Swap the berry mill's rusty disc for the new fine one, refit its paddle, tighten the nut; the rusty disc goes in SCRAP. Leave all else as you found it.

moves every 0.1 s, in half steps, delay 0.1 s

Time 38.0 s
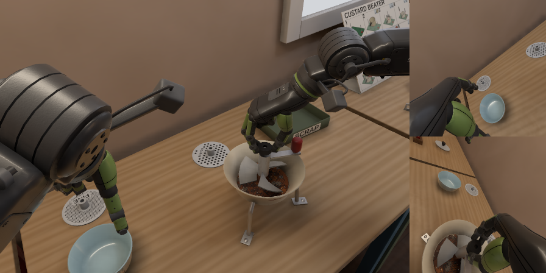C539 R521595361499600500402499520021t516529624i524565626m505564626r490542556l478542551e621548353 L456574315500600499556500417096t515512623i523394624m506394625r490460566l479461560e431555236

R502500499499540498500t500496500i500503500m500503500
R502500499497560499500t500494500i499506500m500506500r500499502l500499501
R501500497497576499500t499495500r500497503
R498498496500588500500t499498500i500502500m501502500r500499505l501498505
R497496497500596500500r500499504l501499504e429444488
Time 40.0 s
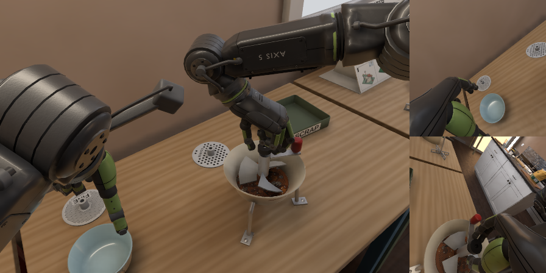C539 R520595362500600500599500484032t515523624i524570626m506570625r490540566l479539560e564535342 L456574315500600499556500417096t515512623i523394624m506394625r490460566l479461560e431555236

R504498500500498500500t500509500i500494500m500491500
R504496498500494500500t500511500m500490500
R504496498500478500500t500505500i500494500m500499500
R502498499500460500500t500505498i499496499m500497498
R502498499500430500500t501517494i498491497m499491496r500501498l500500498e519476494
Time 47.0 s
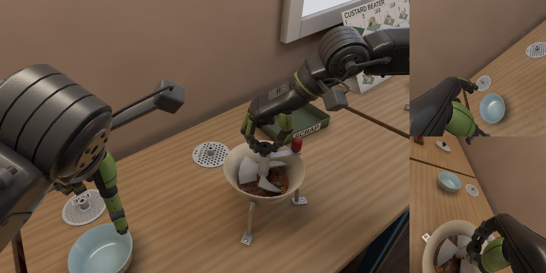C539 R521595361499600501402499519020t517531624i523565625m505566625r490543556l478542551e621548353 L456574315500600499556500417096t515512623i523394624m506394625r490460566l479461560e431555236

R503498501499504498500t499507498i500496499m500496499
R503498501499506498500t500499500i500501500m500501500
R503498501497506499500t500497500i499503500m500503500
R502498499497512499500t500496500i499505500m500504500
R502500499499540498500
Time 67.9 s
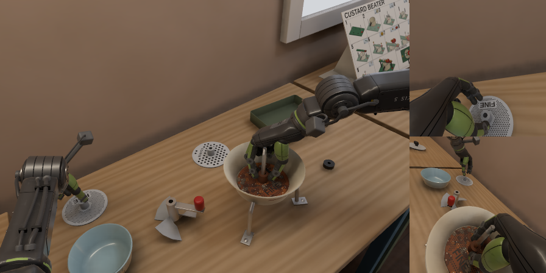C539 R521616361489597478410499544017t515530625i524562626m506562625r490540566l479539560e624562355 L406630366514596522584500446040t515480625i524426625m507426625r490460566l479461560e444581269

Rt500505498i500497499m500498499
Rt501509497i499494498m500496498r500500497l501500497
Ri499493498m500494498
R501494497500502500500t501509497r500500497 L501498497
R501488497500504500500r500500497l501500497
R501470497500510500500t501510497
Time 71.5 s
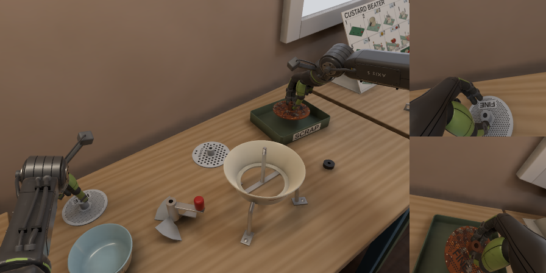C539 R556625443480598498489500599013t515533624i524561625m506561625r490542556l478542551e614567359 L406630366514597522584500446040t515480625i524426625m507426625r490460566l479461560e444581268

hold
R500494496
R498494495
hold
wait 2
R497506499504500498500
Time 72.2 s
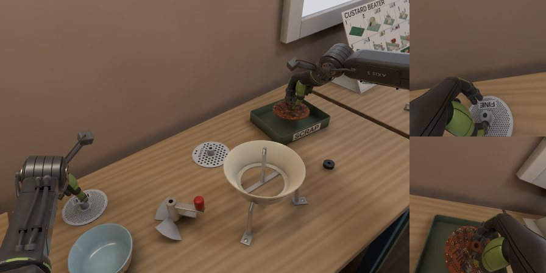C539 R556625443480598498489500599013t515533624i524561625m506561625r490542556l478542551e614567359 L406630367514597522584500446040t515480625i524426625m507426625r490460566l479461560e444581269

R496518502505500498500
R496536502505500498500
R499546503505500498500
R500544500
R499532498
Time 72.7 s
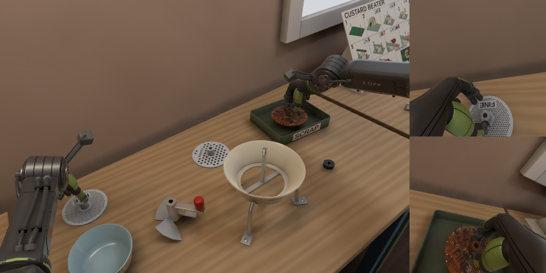C539 R555633444482598502489496599013t515533624i524561625m506561625r490542556l478542551e613570359 L406630367514597522584500446040t515480625i524426625m507426625r490460566l479461560e444581269

R498518496
R498506496
hold
Rt502512497i499492498m500494497r500501500
hold
hold
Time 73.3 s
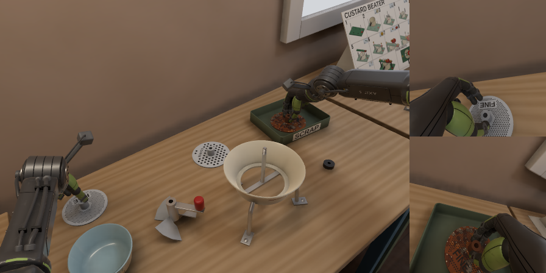C539 R555638444482598502489496599013t515533624i524561625m506561625r490543556l478542551e612573360 L406630366514596522584500446040t515480625i524426625m507426625r490460566l479461560e444581269

L503512497t500495500i500505500m500505500
L506526495
L507530497t500495500i500505500m500505500
L503526497t500495500i500505500m500505500
L501518497i500505500m500505500
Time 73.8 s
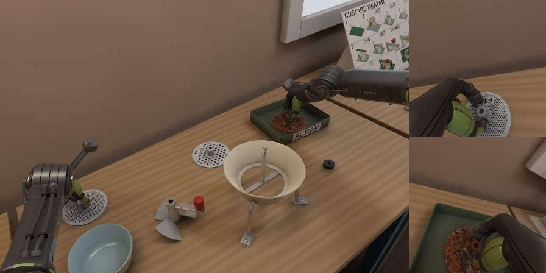C539 R555638444482598502489496599013t515533624i524561625m506561625r490543556l478542551e612573360 L407634366514596522584500446030t516476625i524431625m507431625r490460566l479461560e444584268

L501510497t499496500i500505500m500505500
L501504497t499495500i500505500m500505500
Lt500495500i500505500m500505500
Lt500495500i500506500m500505500
Lt500497499i500502499m500501499
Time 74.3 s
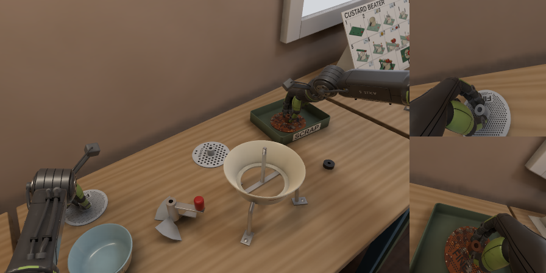C539 R555638444482598502489496599013t515533624i524561625m506560625r490543556l478542551e612573360 L407638366514596522584500446016t515470625i524438626m507438626r490460566l479461560e445585269

Lt501492497i499503498m499503498r500500499l500500498
Rt502512496i498491497 Lt501486495i498505498m499505497r500500497l500500497
Lt501487496l501500497
Lt501491498i499505499r500500497l501499497
L500496496r500500497
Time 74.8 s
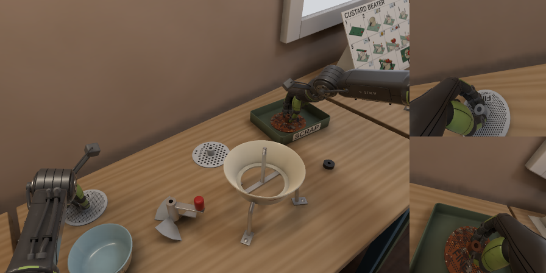C539 R555638444482598502489496599013t515533624i524561625m506560625r490543556l478542551e612573360 L407638366514596522584500446014t515468624i524439625m506439625r490460563l479461557e445585269

Lm500504499l500500498
Lr500500497l500500498
hold
Lr500499497l500499498
hold
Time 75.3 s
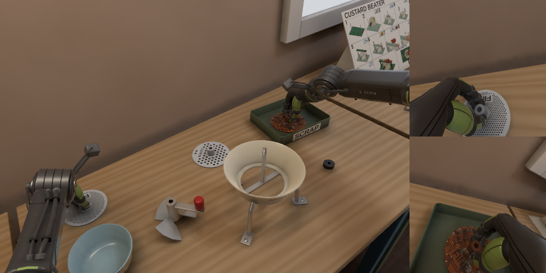C539 R555638444482598502489496599013t515533624i524561625m506560625r490543556l478542551e612573360 L407638366514596522584500446014t515468624i524439626m506439625r490460559l479460554e444585268

Rt501506499i499496499m500497499 L501494497502502499500
R501500497502496499500t499500500i500499500m500499500 L501486497502508499500r500499499l500499499e498490501
R501498497t500498500i500502500m500502500 L505468496500516500500
R501496497500498500500t500496500i500504500m500505500 L514444498500524500500
R498488496500498500500t500490500i500512500m500512500r500499502l500499501 L534430498500530500500t500491497r499499499l500499499
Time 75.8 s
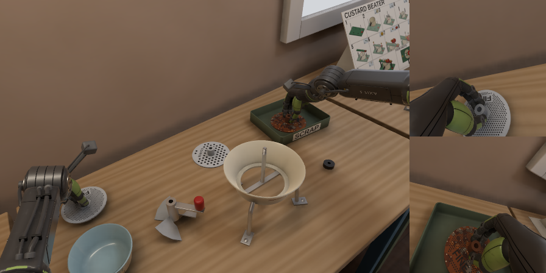C539 R555638444483598502487495599017t515530624i524562626m506561625r490543556l478542551e612573359 L408633366516596521579500438014t515468624i524439626m506439625r490458557l478459552e443583267

R500476496500496500500t500485500i500517499m500517500r500500504l501497503 L556420497500532500500
R503460488500490500500t500489500i500512500m500512501r500499503l500499504 L573418496500532500500t501489497i499506498m500505498r499499499
R507446473501486497500i500505500r500498506l500499503 L579418495500532500500t502488496i499507497m500506497
R513440450500484496500r500498505l501499505 L581422494498532501500t502487496e495466494
R519446430499484494500r500499505 L585430495498532501500
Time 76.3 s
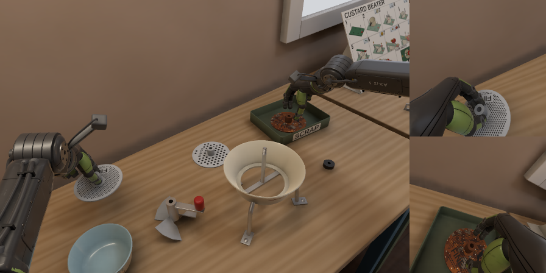C539 R556629441484599501479496598047t515516624i524578626m506578626r490541562l478540555e617569358 L426612365521597515557500418013t514468624i524439625m506439625r489457556l478458551e439576262

R524460417500482491500r500500502l501500504 L590440495500532500500
R524478408500482489500r500500502 L597454496500532500500
R525490403499482492500r500500501 L601460496500532500500e508482512
R526498401499482492500e566502462 L604464497500532500500
R527504400500482491500 L605464494500532500500
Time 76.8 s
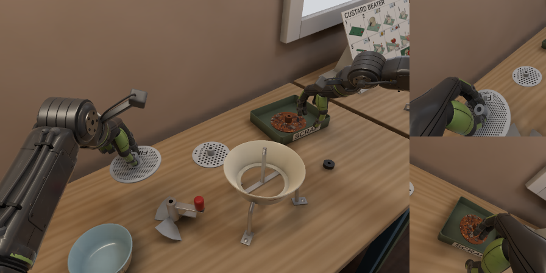C539 R562622420490600500465497593047t515516624i524578626m506578626r490540566l479539560e636565350 L450600364523597508532500405013t514468624i524439625m506439625r489457556l478458551e439569262

R526510403500482491500 L605462494500532500500
R525522410500482491500 L603462495500532500500
R521534420500482491500 L606464496500532500500
R515536441499486494500 L605464494500532500500e528482533
R509528465501490497500 L605464494500532500500e533476534
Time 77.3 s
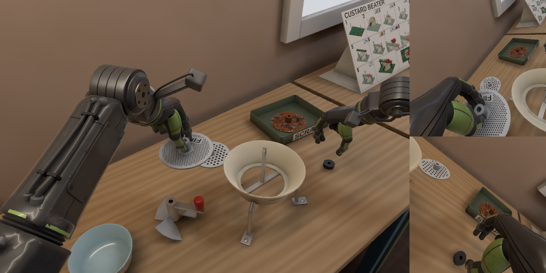C539 R570628393499600500448499585047t515516624i524578626m506578626r490540566l479539560e651570340 L482590363523597500499500400013t514468624i524439625m506439625r489457556l478458551e444566269

R502516484499494498500 L605470494500532500500
R500506491 L605480494501532502500
R498498496500498500500 L603486495503530501500
L599496495500530500500
L576504494500528500500
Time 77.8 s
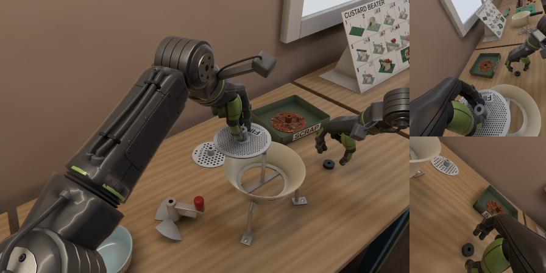C539 R571631390500600500444500583047t515516624i524578626m506578626r490540566l479539560e653571338 L508584362521598494472500404013t514468624i524439625m506439625r489457556l478458551e454562279

L544510496502520499500
L518510496501510497500
hold
hold
L501496497500500500500
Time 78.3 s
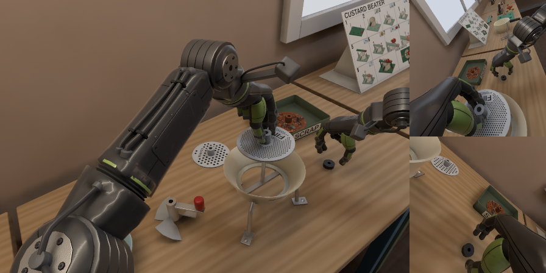C539 R571631390500600500444500583047t515516624i524578626m506578626r490540566l479539560e653571338 L520586361520598491457500410013t514468624i524439625m506439625r489457556l478458551e460564283

hold
hold
L498498496
hold
R500498500
hold
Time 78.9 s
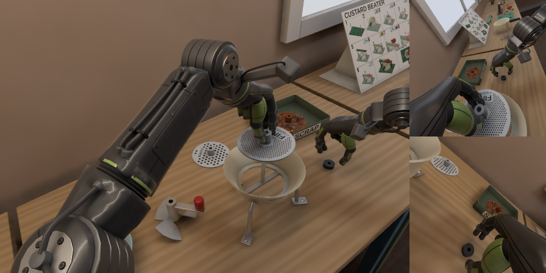C539 R571631390500600500444500583047t515516624i524578626m506578626r490540566l479539560e653571338 L520586361520598491457500410013t514468624i524439625m506439625r489457556l478458551e460564283

hold
hold
L499500498501500502500
L499504498
L499510498503500501500
L499516498503500501500
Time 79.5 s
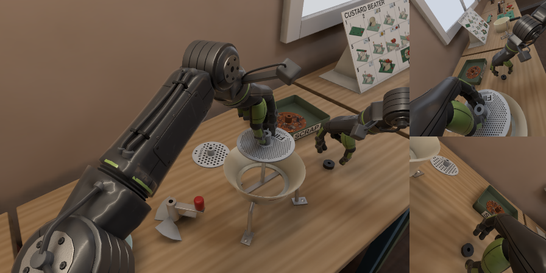C539 R571631391500600500444500583047t515516624i524578626m506578626r490540566l479539560e653571338 L520587361519598491457500410013t514468624i524439625m506439625r489457556l478458551e460564284

L499522498
L499528498
L499542498e496516500
L499558498
L498570496
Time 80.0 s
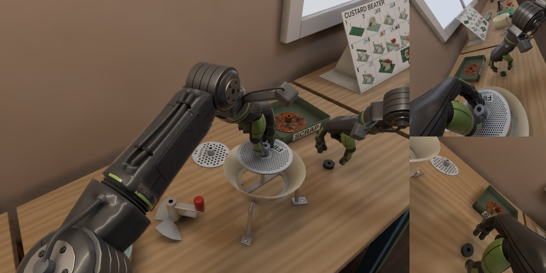C539 R571631391500600500444500583047t515516624i524578626m506578626r490540566l479539560e653571338 L520597361519598492457501410013t514468624i524439625m506439625r489457556l478458551e458568283

L498576496
L499566498501500502500
L499552498
L498530496
L498512496
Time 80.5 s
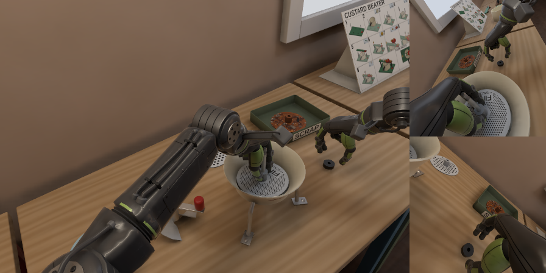C539 R571631391500600500444500583047t515516624i524578626m506578626r490540566l479539560e653571338 L520614361518598492457501410013t515468624i524439625m506439625r489457556l478458551e457579282

L499504498
L499500498
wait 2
L499500498500498500500t501493498i499504499m500503499
L499498498500494500500t500499500i500500501m500500501
L499486498500494500500t500502500i500498500m500498500
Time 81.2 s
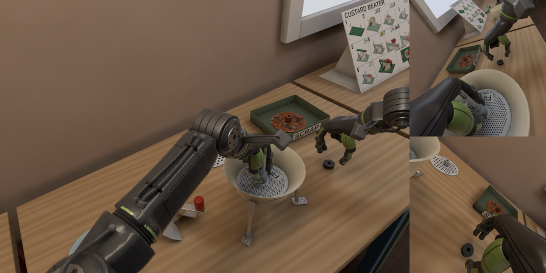C539 R571631391500600500444500583047t515516624i524578626m506578626r490540566l479539560e653571338 L520616361518598492457501410013t515468624i524439625m506439625r489457556l478458551e457580282

L498468496500494500500t500504500i500496500m500496500
L500442496502494499500t500510499i500489499m500489499r500501502l500501501e498464501
L500424496502492499500t500512500i500487500m500488500r501503503l501502505e501450502
L501416497500490500500t500509500i500491500r500502506l500501503
L498416496500490500500r500501504l501501505
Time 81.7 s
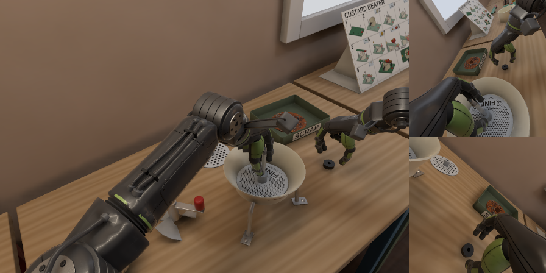C539 R571631391500600500444500583047t515516624i524578626m506578626r490540566l479539560e653571338 L520605361519598494463501407034t515477624i524428625m506429625r490459558l478459553e456573282

L487426495500490500500r500500503l501501504
L472438491501490502500r500500502
L443462486501490506500i499500500r500500502l500501502
L420486479501490508500r500500502
L409508477502488510500r500500502l500500501e456500456
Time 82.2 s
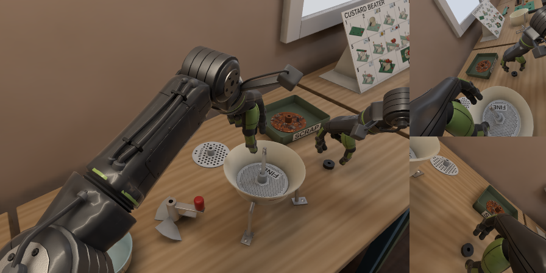C539 R571631391500600500444500583047t515516624i524578626m506578626r490540566l479539560e653571338 L513588360517598496473501404042t515482624i524425625m506425625r490460563l479461558e455563279

L407526478502490510500r500500502e459504457
L410538479502490510500
L413548478500490511500
L414552479500490511500
L414552479500490511500
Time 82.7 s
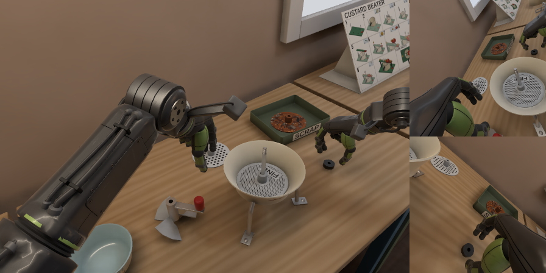C539 R571631391500600500444500583047t515516624i524578626m506578626r490540566l479539560e653571338 L490594355509600499482501402042t514482624i523425625m506425625r490460566l478461559e443566267

L424552482500488511500
L438550484501490508500
L462540489501492506500
L482526495
L497514497500498500500
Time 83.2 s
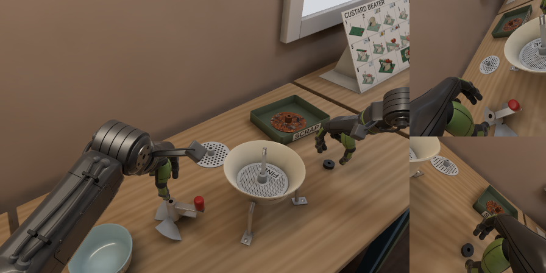C539 R571631391500600500444500583047t515516624i524578626m506578626r490540566l479539560e653571338 L469610351500600500492500400042t514482624i523425625m506425625r490460566l478461559e437573258

hold
hold
hold
L498520496500498500500t501496500i500504500m500504500e499502498
L498542496500494500500
